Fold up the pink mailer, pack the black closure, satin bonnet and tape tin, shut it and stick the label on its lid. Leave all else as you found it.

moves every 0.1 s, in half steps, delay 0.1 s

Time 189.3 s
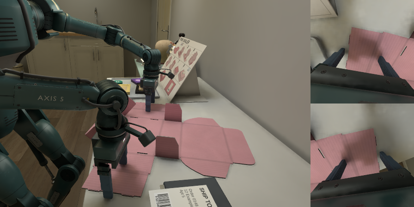C523 R481595352501600505486505401100e415522317 L497596464500600494485494401100e448526522

R502506511 L498506489
R502506511498500501500 L497506487501500502500
R501506510496500501500 L498506491506500500500
R501502507493500501500 L498504491509500498500
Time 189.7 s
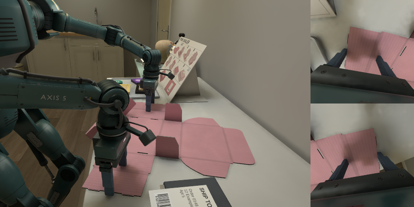C523 R481596353500600503485503401088e416522317 L497596463499600496485496401088e449526521

R502498509490500501500 L498500491509500498500
R502486511 L498486489506500500500
R503472516 L497472484
R503460521 L497460479
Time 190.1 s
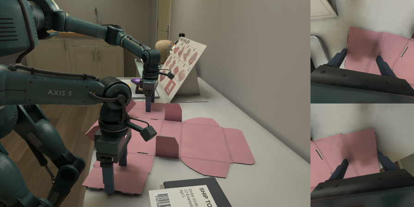C523 R481595353499600496485496401088e418521319 L497595463500600503486503401088e450525519

R504458529 L495458473
R503462534 L494462466497502500500
R505470533 L494470466496502501500
R501484513514500498500 L497486487486502502500
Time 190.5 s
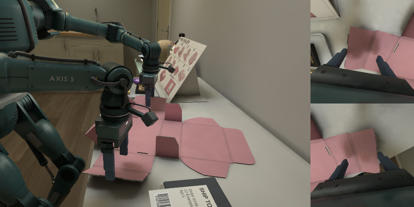C523 R481587356499600495485495401089e419519319 L497587461500600504486504401089e451522517

R498502486524500497500e472502474 L502502514476500503500
R495510467529500496500e457502463 L505510533471500504500
R494510463530500495500e457508466 L505510536469500504500
R494526468540500494500 L502526530458500507500
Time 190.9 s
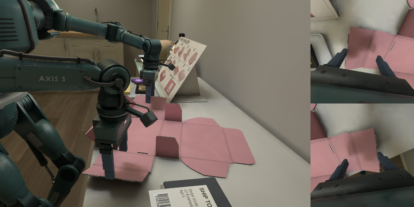C523 R481585354501600508485508401087e415518315 L497586462499600492485492401087e449523523

R497540481549500492486 L502540517451500508486
R500530500546500492500 L500530500453500507500e471530528
R505506514539500493475 L498506486461500505476e482518516
R503484516533500495500 L500484484467500505500e486510512
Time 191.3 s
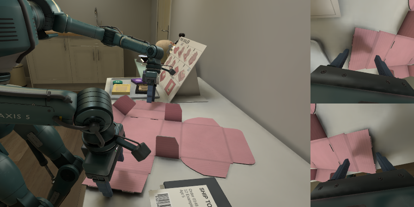C523 R480591350505593537486538408075e406524310 L498591466494592462487462409073e441529532

R503470516533500495477 L498472483467500505478
R503464521530498495500 L496466480469502504500
R501464513529500496479 L496464490471500504480
R501466510527500495500 L498466491473500505500
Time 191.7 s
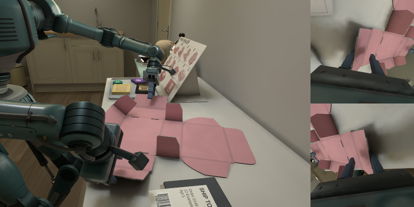C523 R481586352508582557488558419044e403526309 L498587464492581442488442420044e439531534

R500474506523500496480 L499474493477500504480
R500492497514500498500 L500490500486500502500
R496506490506500500479 L501504510494500500479
R498510491 L501510510
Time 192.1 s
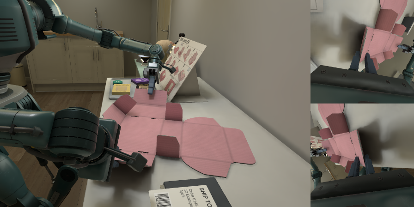C523 R481581353511571569489570429016e402528309 L497581463490571430490430430015e437532536

hold
hold
hold
hold
R501498504474500504500 L499498496527502497500
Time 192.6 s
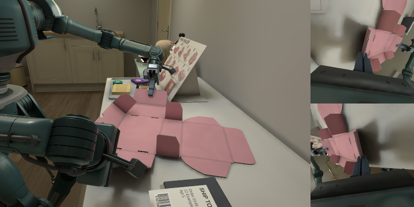C523 R481582352510571570489571430002e401529309 L497583464490570430490429430002e436533536

R502494514448500508500 L497496487553502493500
R504492520434500510500e540450510 L497492481566502490500
R503498521436500511500 L497498481566502490500
R503502521436500511500 L498500480564502491500e551460439
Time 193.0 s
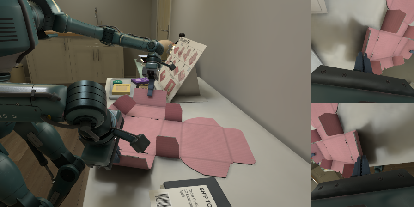C523 R481582355508585552487552416002e406522309 L497582462493585448488448416002e441527533

R504504523436500511500 L497502476564502491500e553462424
R504508523437500510500 L497506476564500491500
R506510524438500512500 L497510476563500490500
R504514526438502512500 L496512474561500491500
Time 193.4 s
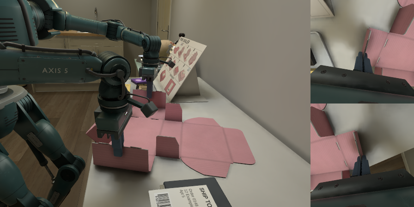C523 R482582360501600501486501401002e419516318 L496582457500600498485498401002e452520518

R503514524443502511522 L496514477557500492522
R500510516464502508500 L497510484536500495500
hold
L499500498500500500500
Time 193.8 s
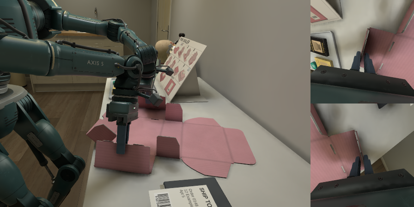C523 R483584364495592462487462409016e432515335 L496585453505593537486537408016e458519497

R500502506503500500504 L498502494497502500503
R501506513510500499500 L497504487490500501500
R503508521517500498503 L496508480481500503504
R503510524521500497500 L497510476479500503500
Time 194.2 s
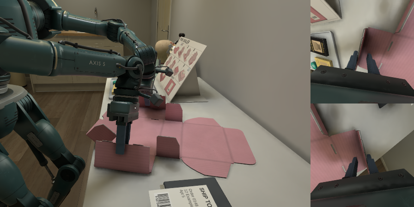C523 R483584365495593464486464408028e432516335 L496585452505593535486536408027e458519497

R504512526523500496509e492504488 L497510473477500504508
R505514530526500496500 L495514467474500504500
R506518534529500496500 L494520466471500504500
R505524530529500496500 L496524471471500504500
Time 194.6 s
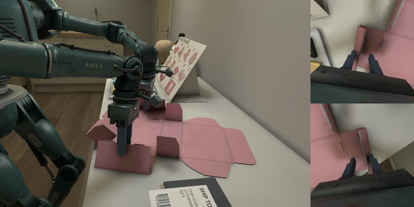C523 R483587370497598479485479403041e430517332 L495587446503598520486520403040e457521500

R504526520527500495500 L497526479471500504500e491518524
R503528513527500495500 L497530484473500505500e490518525
R502530509526500496500 L499530490477500504500
R501522504 L499522496486500502500
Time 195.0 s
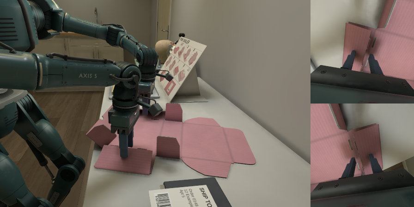C523 R484592375500600499485499401040e427522329 L494592441500600500486500401040e455525505

R500508500 L501508502
R498484491497500500500 L502484509503500500500
R497464481493500501500 L502462517507500499500
R495454470 L504454529
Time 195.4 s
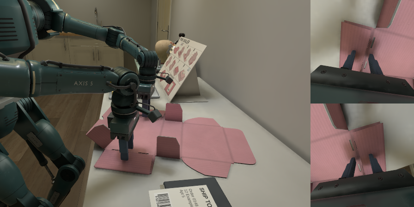C523 R484593375501600506485506401040e425523327 L494593441499600494485494401039e454527507

R495458464 L506460537
R493470456 L508470546
R492478448501500502497 L508478552498500501500
R492484446503500500500 L508484554
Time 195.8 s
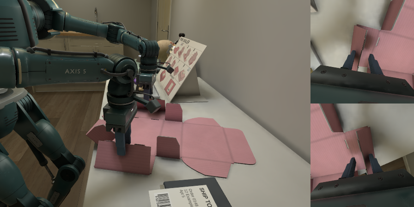C523 R483584368501600503485503401040e423519323 L495585448500600496485496401040e453522512

R492488448 L508488552498500501500
R495494467 L505494533
hold
hold
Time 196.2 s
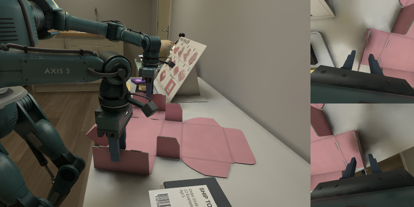C523 R482582359501600504485504401037e417518317 L497582458499600495486495401040e451521520

hold
hold
hold
R504514499500498500489e501498502 L499514498499498498486
R506528498500498500479 L497528497499498498476
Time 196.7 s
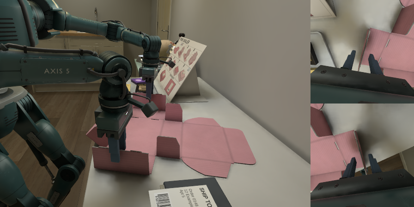C523 R482582358501600504485504401037e417518317 L497582458499600495485495401040e451521520

R506540500 L499540498e500512494
R501542502500500500474 L500540497500500500472e502512490
R500528500 L499528498e502510493
R500510500
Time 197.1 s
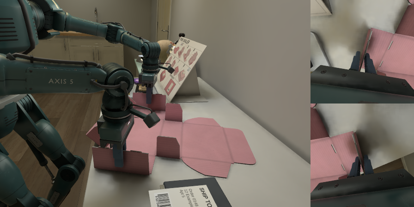C523 R483589358500600504486504401008e418520319 L496589458499600495486495401010e450524519

hold
R499504496 L502502506503498500500
R500492497491500502500 L501492504510498499500
R501480502484500503500 L500478500517500498500
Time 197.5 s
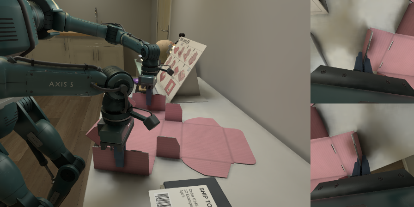C523 R483589359501600505487505401002e419520319 L496590457499600494486494401002e450524519

R501466507479500503500 L500464494521500497500
R501458513476502503500 L499458487524500497500
R503458521476502503500 L497458479526498496500
R505460530479500503500 L495460470523498496500
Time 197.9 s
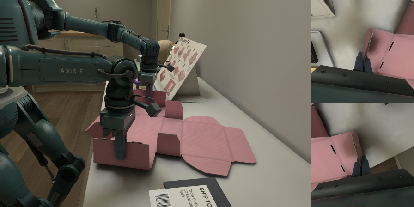C523 R483585360499600494487494401002e423517322 L496585456501600506486506401002e454521513

R505464539481500503500 L494464463519500497500
R505468539481500503500 L494468463517500498500
R503476534484500503500 L495476467514500498500
R504484529489500502500 L496482471511500498500
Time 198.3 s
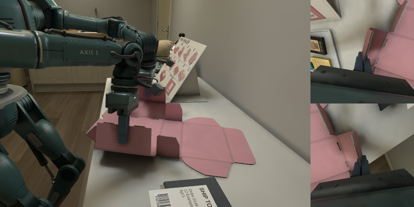C523 R484576366496597474487474404002e430513331 L495577450503597525487525404002e457516502

R503490519 L497490481
R501496510500500500514 L498496491502498499514
hold
L499500498498500501500
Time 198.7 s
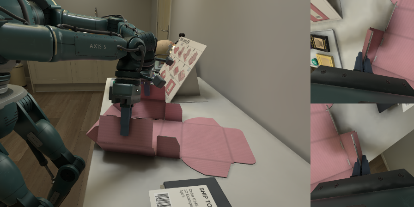C523 R484574369496595468487468406002e433511335 L495574447504595531487532406002e458515496

hold
R500494500500502500514 L500494500498500501514
R500460500e500476497 L502460499e501472504
R497426505500496500504e499458496 L503428497500504500514e503472500
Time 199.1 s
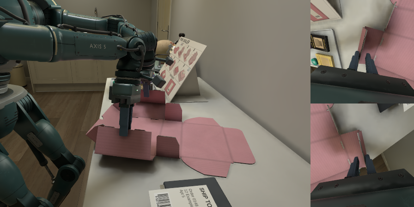C523 R484574369496595469487468406025e433511335 L495574447504595531487531406025e458515496

R482424531492470494500e497456497 L518438484498528501500e502468490
R467446559482446486500e502462506 L537474470498556504509e501474480
R449474569477432483500 L548496463497570505500
R438494565475430484500 L549504465497572505510
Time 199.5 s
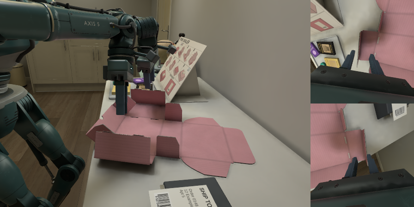C523 R481560375507593463503463407029e433503335 L499563443509595528469530410047e459508494

R434508564477428483500 L547510469495574504500
R436524564477430483500 L545520476497574503510
R448544565477430483500 L544532483497572503500
R457558570475430484497e526514551 L543540489495572504509
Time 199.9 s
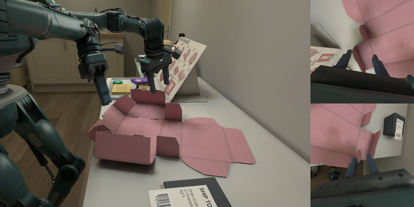C523 R467561389539583460541446427029e434501338 L508565437518597519427526437066e459509491

R463566573477430483500e528518566 L543544491495574504500e500516503
R464566574477430483500 L542542493495574504509
R464568574477430483500 L539542490497574503500
R466564570478434484500 L536542490498570504500
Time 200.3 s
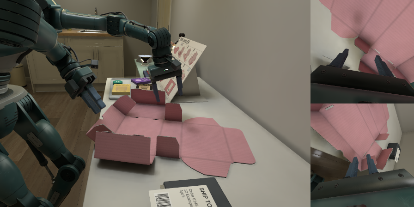C523 R459574403566571473561429464026e440505351 L517574435522597506404522481084e459512491

R477540547486458491500 L523526493497544503500
R492514518 L509508498498516501500
R500502503500498500500
hold
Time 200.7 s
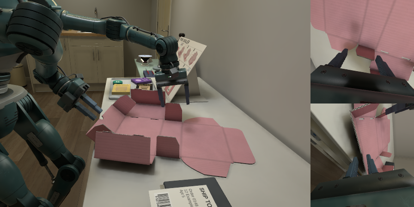C523 R454583413577563489563422492026e442510361 L522579434520598497403520513084e459516488

R504502499501500502496
R520512498501502504500
R538522498501502507493e498496489
R546532497501502507500e499496490
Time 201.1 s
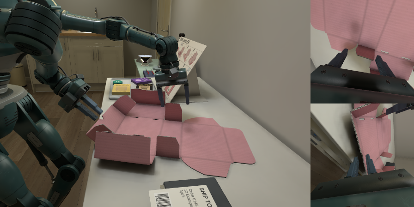C523 R456584413576564489564423491022e442510360 L522579434520598497403520513084e459516488

R543534494501500504482
R526524496
hold
hold
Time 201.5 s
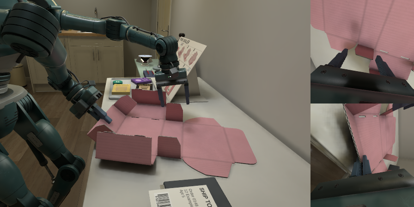C523 R464590412574567489566425491003e442510359 L522579434520598497403520513084e459516488

R500504500501500504500
R503502500503500521500
R507500499505500539500 L502504499500502500500
R511498498507500547500 L503524500
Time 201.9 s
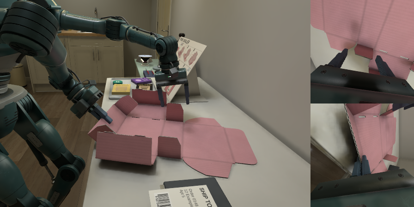C523 R465589412571570489569428491003e441509358 L522579434520598497403520513084e459516488

R511500498508500549500 L504546502500502500500
R513504497508500552500 L503558503
R513506497508500552500 L501556502
R513510497510502550500 L503536500
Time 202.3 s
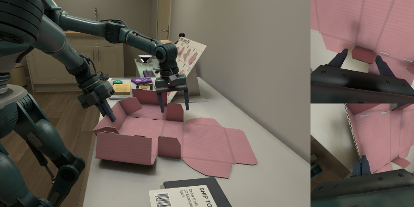C523 R467588412548587492586451488003e439502350 L522585434520598497403521514084e458520487

R513512497510502550500 L500516500
R513516494510502550500 L490502501
R512518495507500547500 L481500503
R505520496505500530500 L481496503501500502500
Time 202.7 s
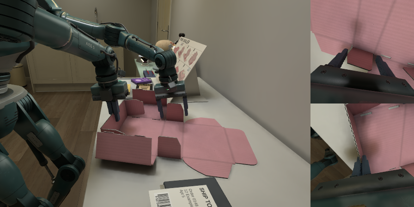C523 R470586411511599498598489486003e439503348 L521591434521598497403521514084e458523487

L481492503501500504500e503488513
L477480501501500510500
L471470504502500514500
L467464502503500516500
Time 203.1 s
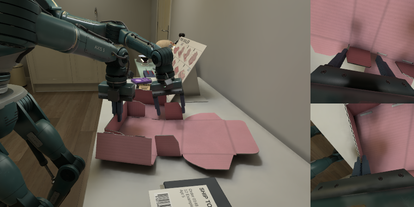C523 R471586411499600500599501487003e439505349 L518588435519598497403520514085e458520491

L461468505503502516496
L456472504502502517500
L451478505503500519500
L449484505504500520493
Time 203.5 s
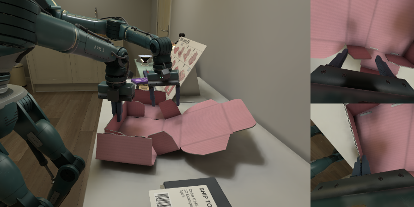C523 R471586411499600500599501487003e439505349 L512580436512599498402512514082e458517494

L447490507504500520488
L447502507
L449510505501500510497e495502528
L450518507e495502528
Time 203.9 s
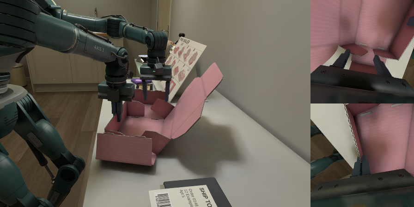C523 R471586411499600500599501487003e439505349 L502576436503600500401503514071e458515498

L457524506
L473526503
R499520498500502503513 L490524501
R499516498
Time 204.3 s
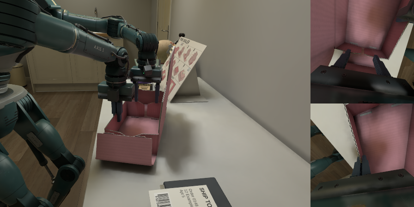C523 R471586411499600500599501487003e439505349 L494579437501600500401501514067e457516503

R500504497500502503521 L500520500
R503444495501502502500e494462487
R502394485503506503517e486438472
R506396465511530509500e474452446
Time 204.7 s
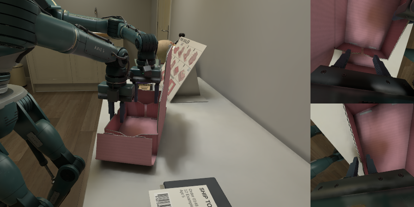C523 R471584411498600500599502486024e439504348 L494579437501600500401501514067e457516503

R508428445520556517521e463476428
R512452428526570520500
R513458422527572519520
R517466416526572520500
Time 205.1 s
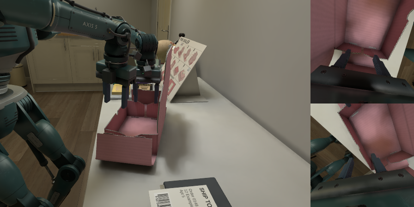C523 R472567403492599511591512461052e432497335 L494579437501600500401501514067e457517503

R519478416526572520521
R521492415527572522500e443514435
R524504412527572519521
R526510411527572519500
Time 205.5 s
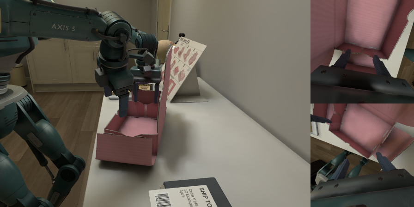C523 R475560384491592537552536423083e420500319 L494579437501600500401501514067e457516503

R527516415526570520518
R527528425524566519500
R526548448520556514500
R520584490514536509500e496534498
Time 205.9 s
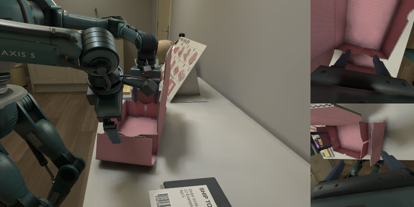C523 R480563367503583556504555417110e410505310 L494579437501600500401501514067e457516503

R515606526
R509578532
R505534514
hold
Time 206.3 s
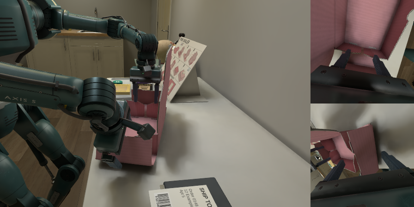C523 R483581368508580560488560421110e411513312 L494579437501600500401501514067e457516503

hold
hold
hold
R504504499
hold
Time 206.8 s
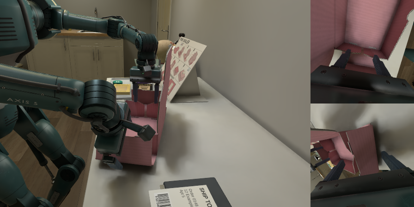C523 R483581368509580559488560421110e412513312 L494579437501600500401501514067e457516503

hold
hold
R508518509
R514530519500498500500
R515518535
